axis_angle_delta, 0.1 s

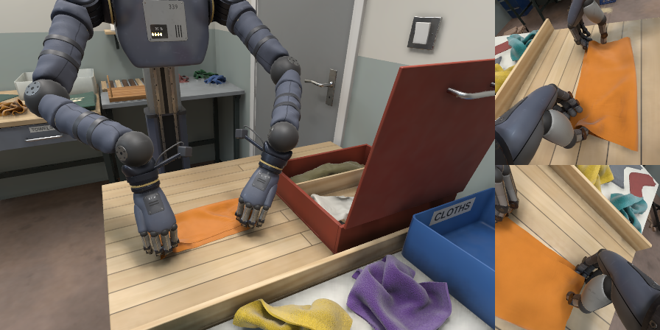R 591 -140 829, -32 2 -95, 94 13 -31, 28, tips 15 26 124, 21 68 126, 4 68 125, -12 69 122, -28 70 109. L 580 71 829, -31 -1 -95, -62 76 20, 27, tips 15 -26 124, 21 -68 125, 4 -68 125, -13 -68 122, -27 -70 109. Base. Camera 1165 -195 1304, -81 37 -46, 41 91 1

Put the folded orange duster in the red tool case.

right position: 0.9 0.0 0.1; gripper: 2.7; thumb: 0.0 0.0 0.0; index: 0.0 0.0 0.0; middle: 0.0 0.0 0.0; ring: 0.0 0.0 0.0; little: 0.0 0.0 0.0
left position: 0.9 0.0 0.1; gripper: 2.7; thumb: 0.0 0.1 0.0; index: 0.0 0.0 0.0; middle: 0.0 0.0 0.0; ring: 0.0 0.1 -0.1; little: 0.0 0.0 0.0
base: 0.0 0.0 0.0
